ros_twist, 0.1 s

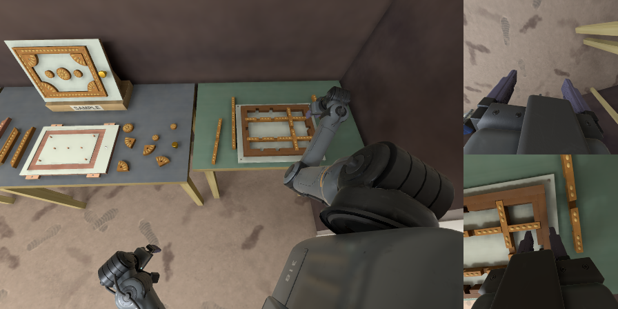R 166 -756 900, 21 -27 -94, -80 -60 -1, 35. L 431 168 827, 0 0 -100, 0 -100 0, 94. Base. Head -58 64. Camera 193 -52 1637, 24 -37 -90, -84 -54 0

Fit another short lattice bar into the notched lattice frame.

right_twist: {linear: {x: -0.087, y: -0.213, z: -0.011}, angular: {x: -0.04, y: 0.05, z: 0.12}}
right_gripper: {position: 0.035}
left_twist: {linear: {x: 0.000, y: 0.000, z: 0.000}, angular: {x: 0.00, y: 0.00, z: 0.00}}
left_gripper: {position: 0.094}
cmd_vel: {linear: {x: 0.000, y: 0.000}, angular: {z: 0.00}}
head: {pan: 0.00, tilt: 0.00}
